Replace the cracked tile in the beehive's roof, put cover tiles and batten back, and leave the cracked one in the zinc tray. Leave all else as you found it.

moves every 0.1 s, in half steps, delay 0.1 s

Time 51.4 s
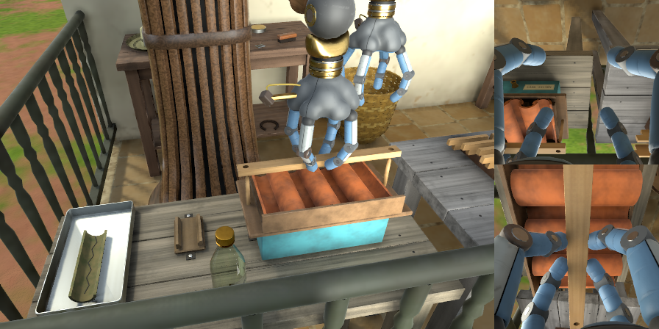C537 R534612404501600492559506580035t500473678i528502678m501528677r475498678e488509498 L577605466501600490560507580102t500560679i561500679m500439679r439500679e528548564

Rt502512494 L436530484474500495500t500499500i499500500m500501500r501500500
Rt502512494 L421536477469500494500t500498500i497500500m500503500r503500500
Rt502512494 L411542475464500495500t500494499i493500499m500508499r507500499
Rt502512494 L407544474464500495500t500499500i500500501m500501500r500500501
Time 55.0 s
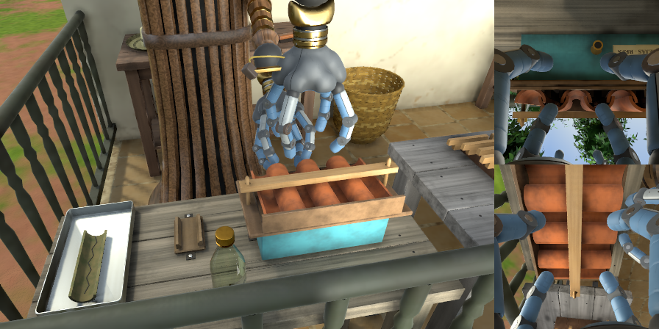C537 R527599406502600491559506580110t500435679i564500679m500564679r436500679e490510508 L522635435512563423563555555085t500552679i552500679m500448679r448500679e508542581

hold
hold
L496496511502500500500
L496492524506500501500
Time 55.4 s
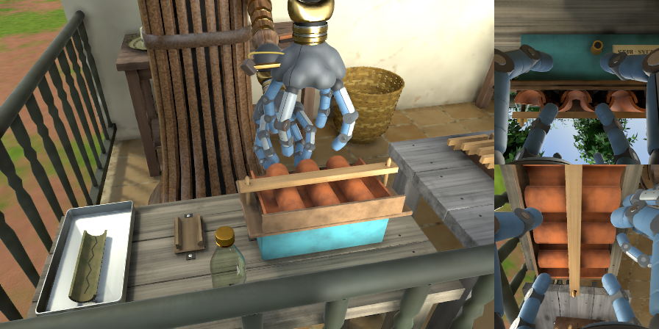C537 R527598406502600491559506580115t500433679i567500679m500568679r432500679e490510509 L522636435512563423563555555085t500552679i552500679m500448679r448500679e508542581

L504484535514500503500e508490524
R498498502 L516476544520500504500t500502500i502500500m500498500r498500500e519490530
L541468540524500502500t500508500i508500500m500492500r492500500e538494525
L565462535526500503500t500512500i513500500m500488500r488500500
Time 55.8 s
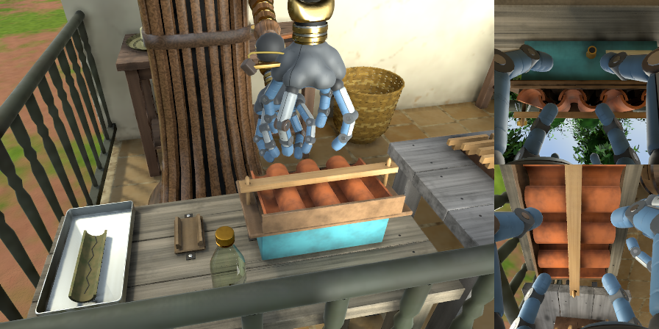C537 R527598406502600491559506580115t500433679i567500679m500568679r432500679e490510508 L524632443510572431562549561087t500554679i553500679m500447679r447500679e512540588

L578456531528500503500i510500500
L584454532532500504500
L584452532532500504500
L584452532531500506500
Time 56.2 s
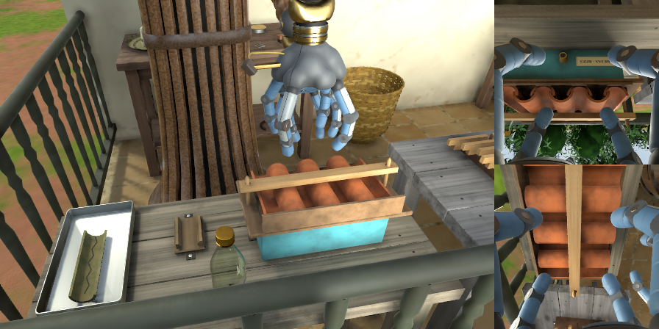C537 R527598406501600491559506580115t500433679i567500679m500568679r432500679e490510508 L539625450508584446561539569108t500564679i564500679m500436679r436500679e519540588

L585454532532500504500
L585452532532500504500
L585454532532498504500
L584456532532498504500
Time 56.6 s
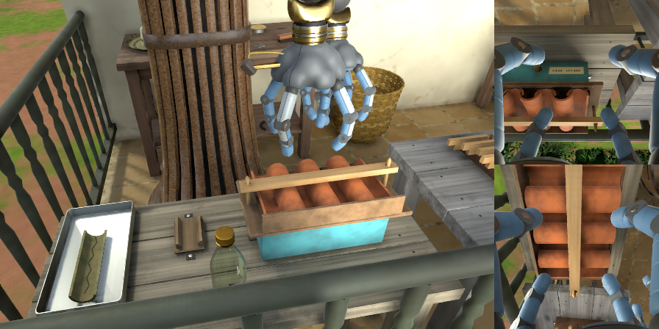C537 R527598406502600491559506580115t500433679i567500679m500568679r432500679e490510509 L560614459504595469560522577109t500565679i564500679m500436679r436500679e524545578

L574460528530500504500
L561464524524500502500
L543474518518498501500
L526484513512498500500
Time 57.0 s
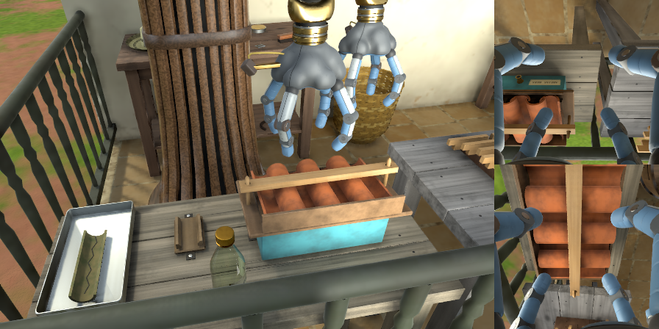C537 R527598406502600491559506580115t500433679i567500679m500568679r432500679e490510509 L575606465501599487559510580109t500565679i564500679m500436679r436500679e526548565

L511492506506500499500
hold
hold
hold
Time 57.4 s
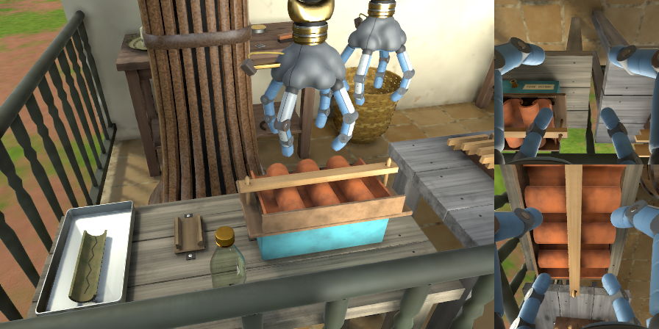C537 R527598406502600491559506580115t500433679i567500679m500568679r432500679e490510509 L577605466501600491559507580109t500565679i564500679m500436679r436500679e526549563

hold
L498500502
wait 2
L500498502
hold
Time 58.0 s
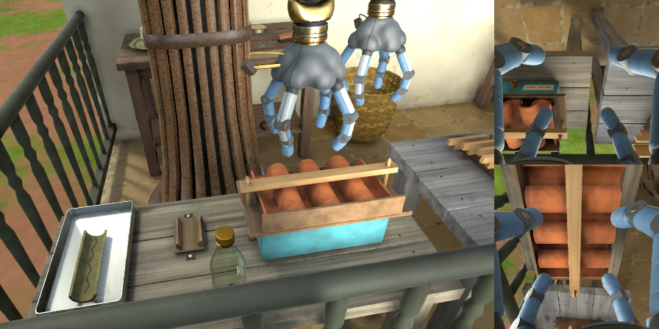C537 R527598406501600491559506580115t500433679i567500679m500568679r432500679e490510509 L577605466501600491559506580109t500565679i564500679m500436679r436500679e526549563

hold
hold
hold
hold
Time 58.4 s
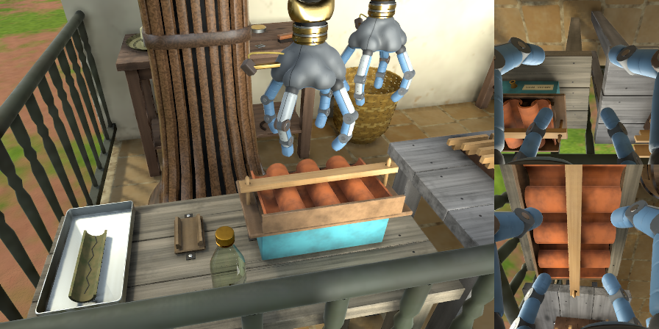C537 R527598406501600491559506580115t500433679i567500679m500568679r432500679e490510509 L578605466501600491559506580109t500565679i564500679m500436679r436500679e526549563

hold
hold
hold
hold
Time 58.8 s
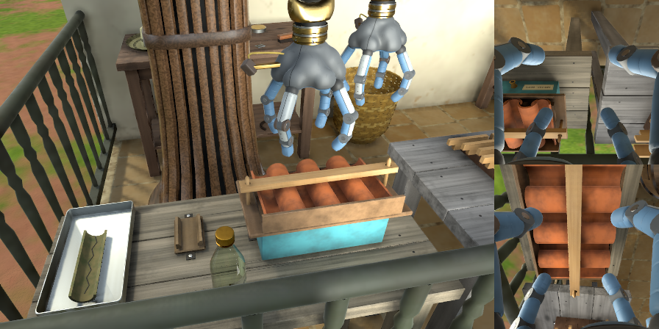C537 R527598406502600491559506580115t500433679i567500679m500568679r432500679e490510509 L578605466501600491559506580109t500565679i564500679m500436679r436500679e526549563

done
